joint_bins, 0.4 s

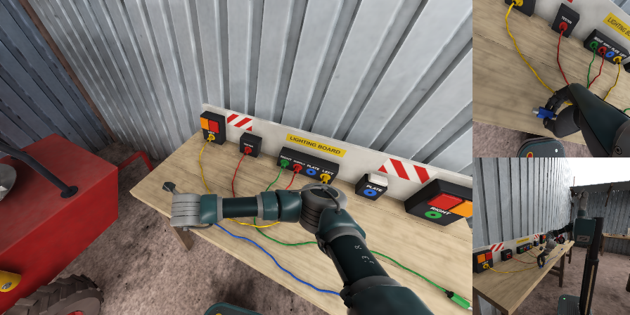R joints 65 -2 -97 103 -139 104 -46, 370 185 37, -12 20 -97, 87 -45 -20, 14, tips 15 32 124, 24 62 125, 6 61 124, -10 41 58, -21 40 52. Torso joints 718. Base. Camera 132 18 621, 68 16 -71, 22 -97 0

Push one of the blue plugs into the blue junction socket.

177 159 119 147 186 124 196 1 128 130 128 129 128 128 128 127 128 128 129 127 128 129 127 127 128 128 128
